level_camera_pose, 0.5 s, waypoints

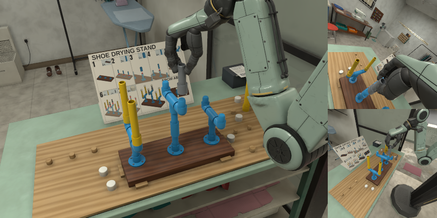R 32 313 670, -7 99 7, -78 -10 62, 10, tips 19 40 148, 32 71 150, 8 69 149, -14 52 67. Base. Camera 695, -3 55 83, 100 6 0
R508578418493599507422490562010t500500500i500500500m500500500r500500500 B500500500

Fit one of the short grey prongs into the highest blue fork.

R507578417492599507422490562000t503523492i497486495m500491496r500501500
